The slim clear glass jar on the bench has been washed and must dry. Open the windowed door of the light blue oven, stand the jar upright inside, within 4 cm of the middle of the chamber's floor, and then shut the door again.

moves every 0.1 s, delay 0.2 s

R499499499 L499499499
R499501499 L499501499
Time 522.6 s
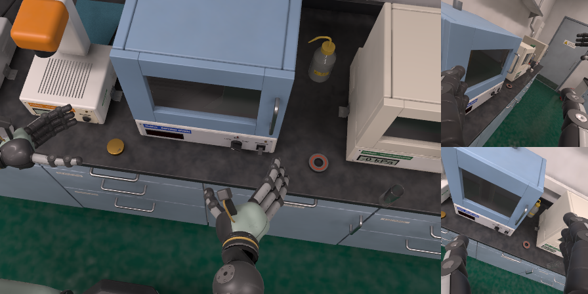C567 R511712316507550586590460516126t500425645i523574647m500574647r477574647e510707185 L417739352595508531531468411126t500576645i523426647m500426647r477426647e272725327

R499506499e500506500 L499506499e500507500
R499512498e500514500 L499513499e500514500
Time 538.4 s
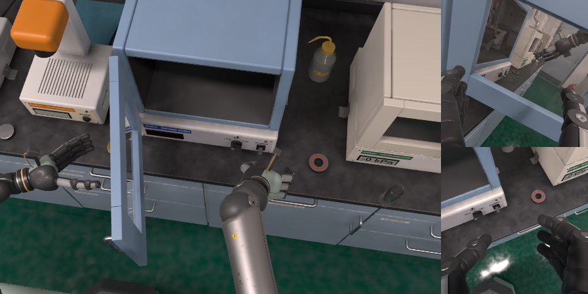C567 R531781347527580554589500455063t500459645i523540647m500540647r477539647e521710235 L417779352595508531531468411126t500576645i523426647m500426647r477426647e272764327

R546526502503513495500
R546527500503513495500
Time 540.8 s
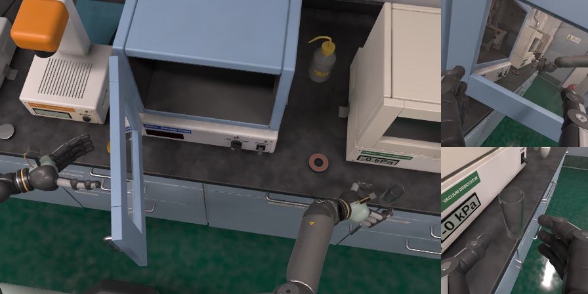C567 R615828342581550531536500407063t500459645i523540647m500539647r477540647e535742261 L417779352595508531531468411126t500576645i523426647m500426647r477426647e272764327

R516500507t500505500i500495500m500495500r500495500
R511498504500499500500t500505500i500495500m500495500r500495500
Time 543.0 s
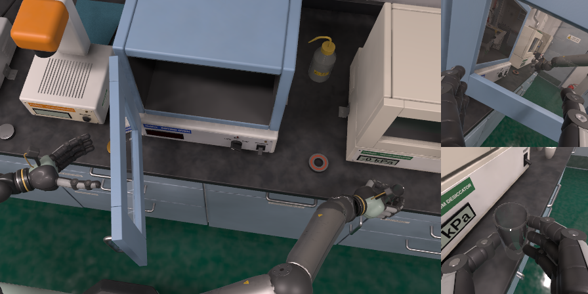C567 R625830346580551533538500407034t500473645i523524647m500525646r477518646e534746271 L417779352595508531531468411126t500576645i523426647m500426647r477426647e272764327

hold
R498493499
R496487501
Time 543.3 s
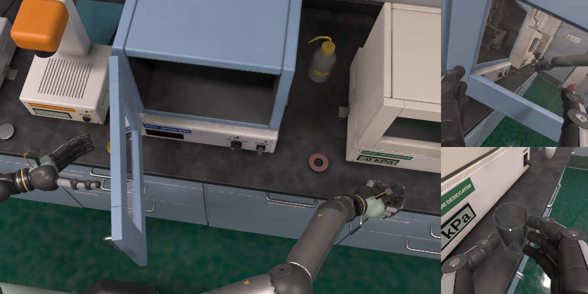C567 R625830346580551533538500407034t500473645i523524647m500524646r477518646e534746271 L417779352595508531531468411126t500576645i523426647m500426647r477426647e272764327

R491480505
R484476509500498499500e500490494
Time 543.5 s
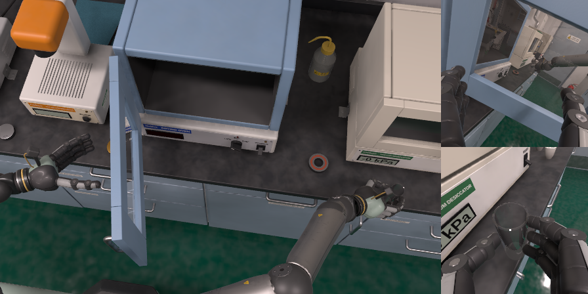C567 R625829346580551533538500407034t500473645i523523647m500524646r477518646e534745271 L417779352595508531531468411126t500576645i523426647m500426647r477426647e272764327

R473477516500496499500e499489494
R464481521500495500500e497487499
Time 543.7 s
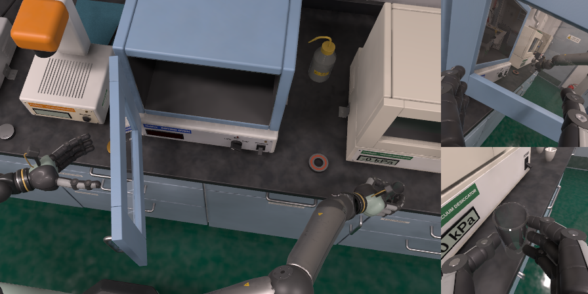C567 R623826347580551533538500407034t500473645i523523647m500524646r477518646e534743270 L417779352595508531531468411126t500576645i523426647m500426647r477426647e272764327

R459483524500494500500e497488503
R457485524500493500500e496487503
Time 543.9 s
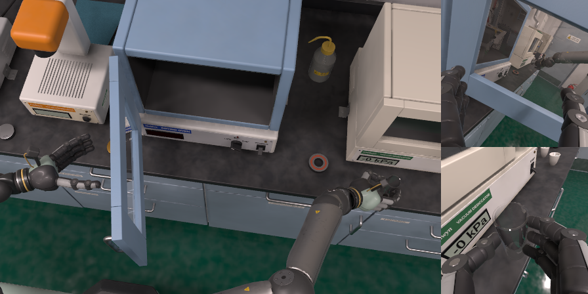C567 R618821351579550535541500409034t500473645i523523647m500524646r477517646e534741267 L417779352595508531531468411126t500576645i523426647m500426647r477426647e272765327

R456484523500493500500e496488503
R454483521500492500500
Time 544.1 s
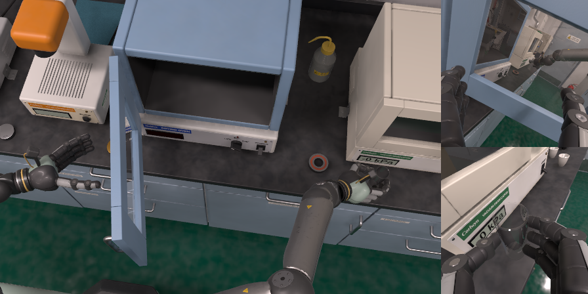C567 R609818356577550539545500411034t500473645i523523647m500524646r477517646e533738267 L417779352595508531531468411126t500576645i523426647m500426647r477426647e272764327

R454483519500492500500
R454482518500491500500
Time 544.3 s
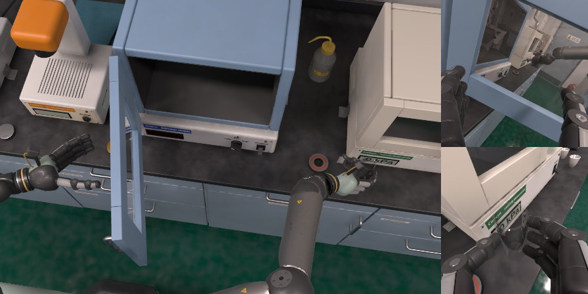C567 R599814362575550543550500413034t500473645i523523647m500524646r477517646e532735267 L417779352595508531531468411126t500576645i523426647m500426647r477426647e272764327

R453482517500491500500
R453482515500491500500e496490499
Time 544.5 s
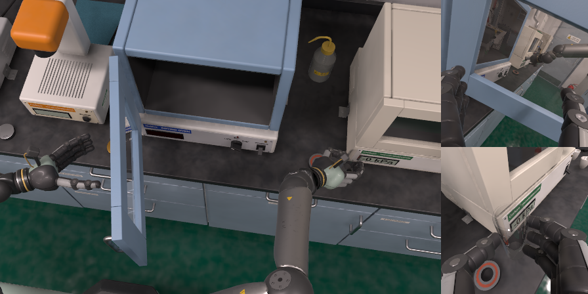C567 R589811366572550547555500416034t500473645i523523647m500524646r477517646e531732267 L417779352595508531531468411126t500576645i523426647m500426647r477426647e272764327

R453482513500490500500
R452482512500489500500
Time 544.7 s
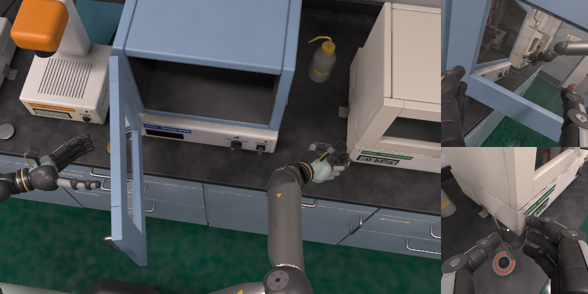C567 R579807371569550552561500421034t500473645i523523647m500524646r477517646e530729267 L417779352595508531531468411126t500576645i523426647m500426647r477426647e272764327

R452481511500488500500
R452481510500488500500
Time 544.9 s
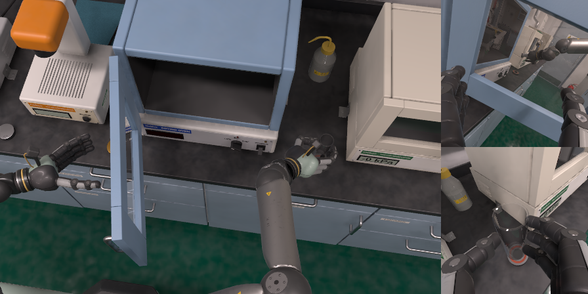C567 R569804374565550557566500425034t500473645i523523647m500524646r477517646e530727266 L417779352595508531531468411126t500576645i523426647m500426647r477426647e272765327

R452481508500488500500
R452482507500488500500e497492497
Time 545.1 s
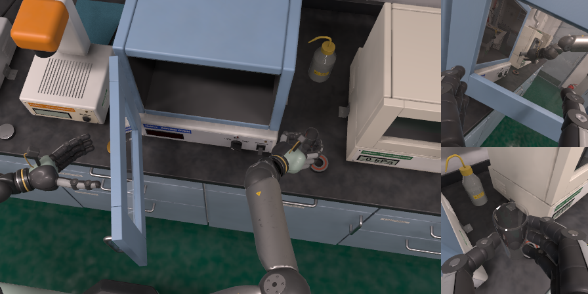C567 R561801376561550561571499430034t500473645i523523647m500524646r477517646e529724265 L417779352595508531531468411126t500576645i523426647m500426647r477426647e272765327

R451482506500487501500
R452482504500487501500
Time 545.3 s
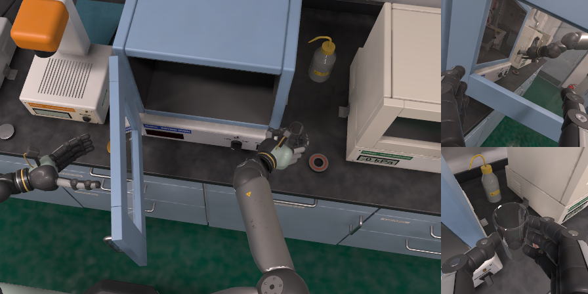C567 R548796379554550568579499438034t500473645i523523647m500524646r477517646e528722265 L417779352595508531531468411126t500576645i523426647m500426647r477426647e272765327

R453483503500487500500
R457485502500488500500
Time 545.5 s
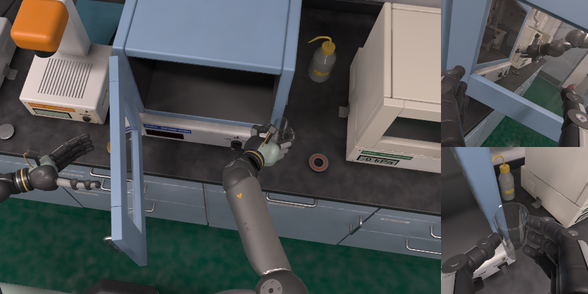C567 R537792381547550573584500446034t500473645i523523647m500524646r477517646e527720263 L417779352595508531531468411126t500576645i523426647m500426647r477426647e272764327

R467488501500491500500
R479492500500494500500
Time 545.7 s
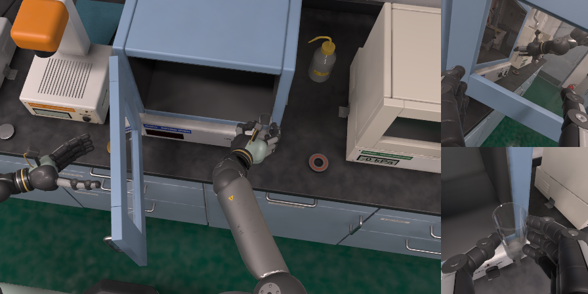C567 R526789381539550577589500455034t500473645i523523647m500524646r477517646e526718263 L417779352595508531531468411126t500576645i523426647m500426647r477426647e272764327

R490496499
R497498499501499500500
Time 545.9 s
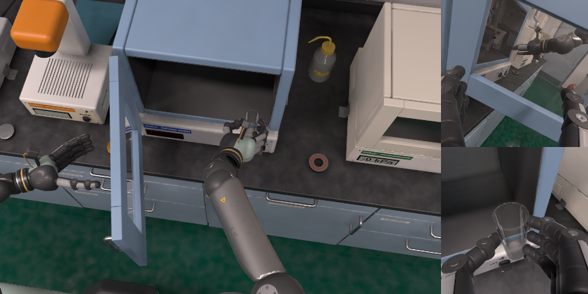C567 R519786382534550579592500461034t500473645i523523647m500524646r477517646e525716262 L417779352595508531531468411126t500576645i523426647m500426647r477426647e272764327

hold
hold
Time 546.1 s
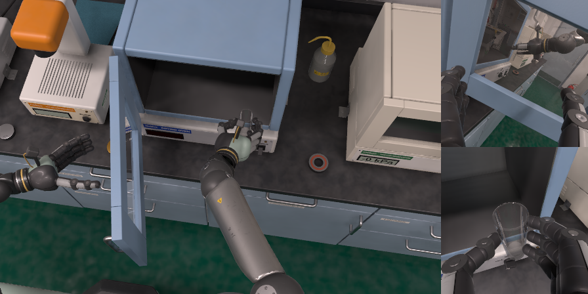C567 R516785382532550580593499463034t500473645i523523647m500524646r477517646e525716262 L417779352595508531531468411126t500576645i523426647m500426647r477426647e272764327

R500498499
hold
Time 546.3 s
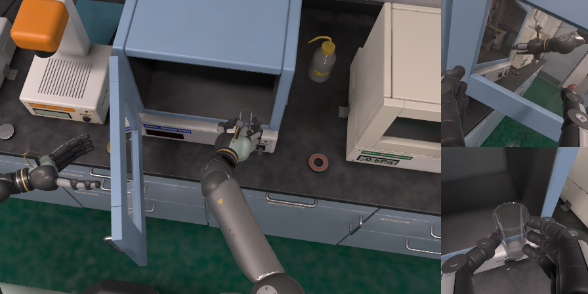C567 R516785382532550581593500464034t500473645i523523647m500524646r477517646e525716262 L417779352595508531531468411126t500576645i523426647m500426647r477426647e272764327

R498499502500499500500
R496499509499497500500
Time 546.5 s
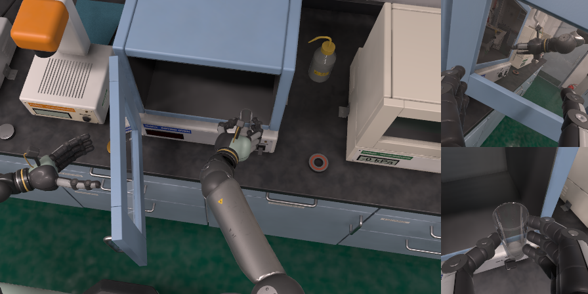C567 R516785382531550581593500464034t500473645i523523647m500524646r477517646e525716262 L417779352595508531531468411126t500576645i523426647m500426647r477426647e272764327

R494499520499495500500
R489499532499493499500
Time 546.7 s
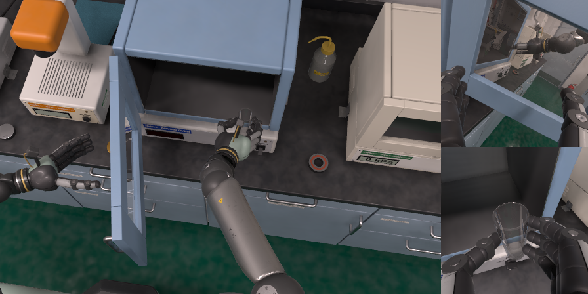C567 R516785383531550581593500464034t500473645i523523647m500524646r477517646e525716262 L417779352595508531531468411126t500576645i523426647m500426647r477426647e272764327

R486499541499491499500
R485499546499489500500
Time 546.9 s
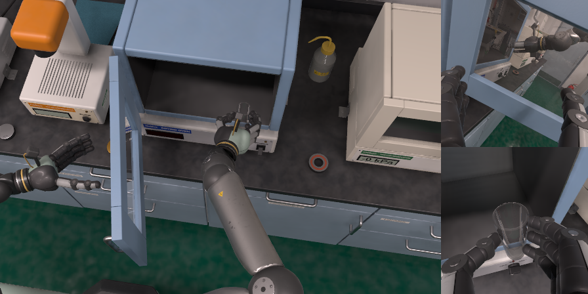C567 R515785387528551581595500468034t500473645i523523647m500524646r477517646e524715265 L417779352595508531531468411126t500576645i523426647m500426647r477426647e272764327

R484500546499489500500
R484500546500489500500
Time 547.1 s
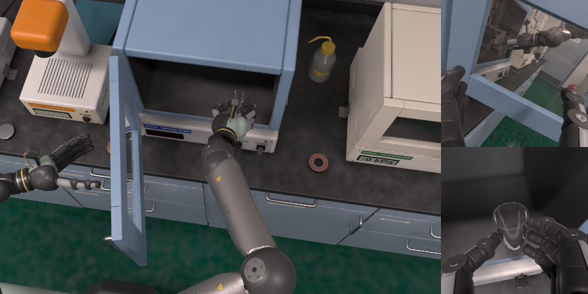C567 R512785396523551583597498474034t500473645i523523647m500524646r477517646e521714273 L417779352595508531532468411126t500576645i523426647m500426647r477426647e272764327

R484500543501490500500e487509535
R484501537501491500500
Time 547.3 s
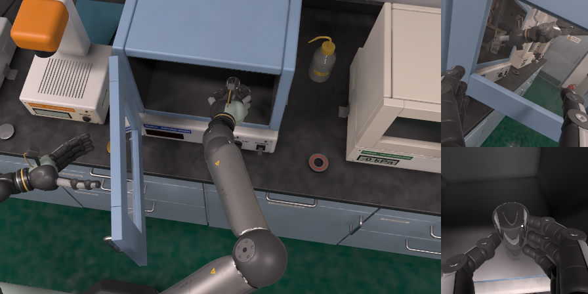C567 R508786409515552584599498484034t500473645i523523647m500524646r477517646e518714281 L417779352595508531531468411126t500576645i523426647m500426647r477426647e272764327

R484503530501492500500
R484503524501493500500e491512522
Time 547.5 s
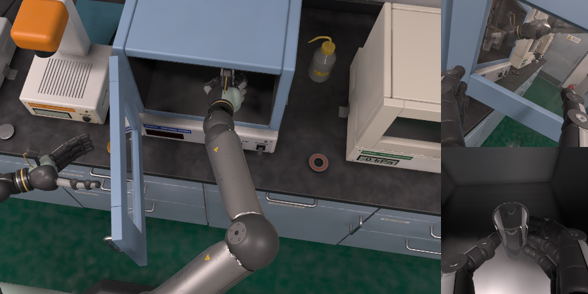C567 R504787419509552585600498491034t500473645i523523647m500524646r477517646e515715288 L417779352595508531531468411126t500576645i523426647m500426647r477426647e272764327

R484503520501494500500e496516519
R485504518501494500500e496516517
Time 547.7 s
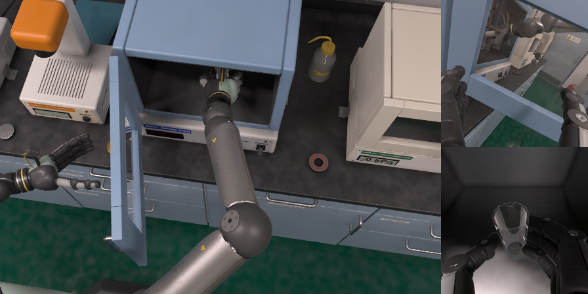C567 R501788426504552585600498497034t500473645i523523647m500524646r477517646e512717294 L417779352595508531531468411126t500576645i523426647m500426647r477426647e272764327

R488503515501495500500
R492502510500497501500
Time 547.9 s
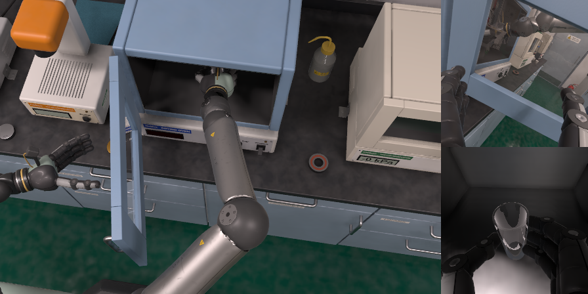C567 R497788430500552586600498501034t500473645i523523647m500524646r477517646e511720298 L416779352595508531531468411126t500576645i523426647m500426647r477426647e272764327

R495500505
R498500500501499500500
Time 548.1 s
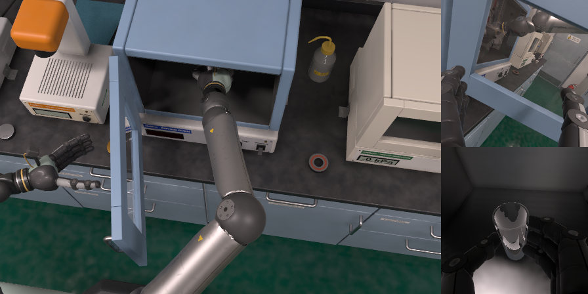C567 R495789434497551586600498505034t500473645i523523647m500524646r477517646e510722301 L417779352595508531531468411126t500576645i523426647m500426647r477426647e272765327

hold
R500498498500500500500
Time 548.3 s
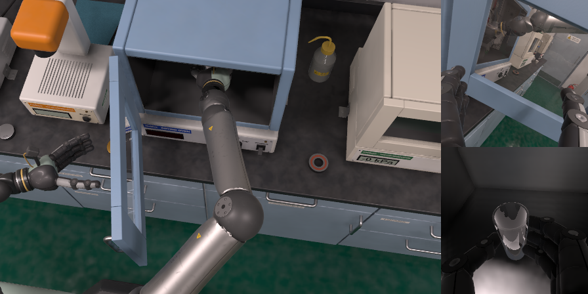C567 R494790435496551586600499506034t500473645i523523647m500524646r477517646e509723302 L416779352595508531531468411126t500576645i523426647m500426647r477426647e272764327

hold
hold
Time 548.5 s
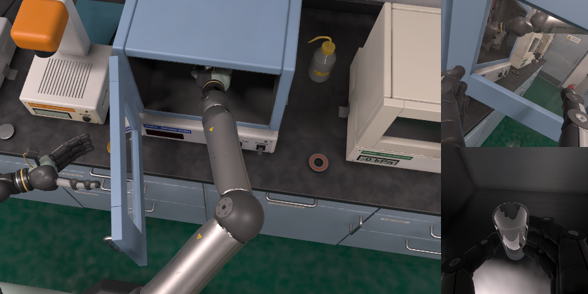C567 R494790434496551586600499506034t500473645i523523647m500524646r477517646e509723302 L417779352595508531531468411126t500576645i523426647m500426647r477426647e272764327

R500500499
R500501499
R500502499
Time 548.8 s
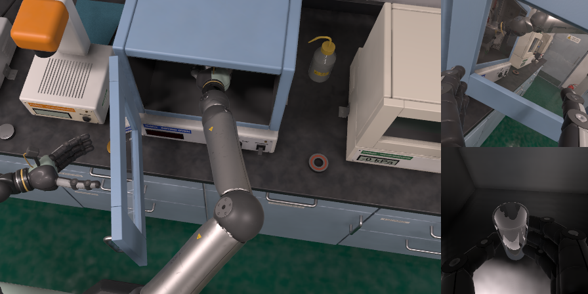C567 R494790434496551586600499506034t500473645i523523647m500524646r477517646e509723302 L416779352595508531531468411126t500576645i523426647m500426647r477426647e272764327

R500502499
R500503499
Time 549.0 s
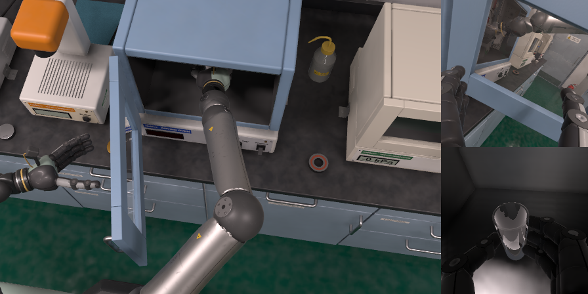C567 R494790434496551586600499506034t500473645i523523647m500524646r477517646e509723302 L416779352595508531531468411126t500576645i523426647m500426647r477426647e272764327

R499503498
R499503498
